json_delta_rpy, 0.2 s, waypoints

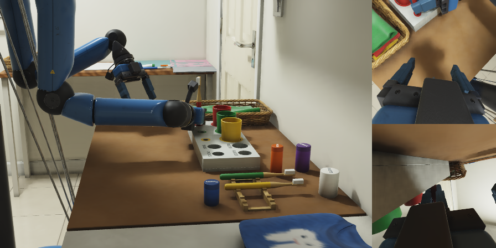R 490 -232 66, 80 54 -26, -56 83 0, 14. L 377 -58 106, 8 -57 -82, -99 -15 1, 94. Base. Camera -384 -1379 447, 56 78 -27, 81 -58 0

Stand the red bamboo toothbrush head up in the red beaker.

{"right": {"position": {"x": 0.0, "y": 0.1, "z": -0.3}, "rotation": {"roll": -0.1, "pitch": 0.1, "yaw": 0.0}, "grip": 0.35}, "left": {"position": {"x": 0.0, "y": -0.1, "z": 0.1}}, "base": {"forward": -0.3, "left": 0.0, "turn_left": 0.0}}
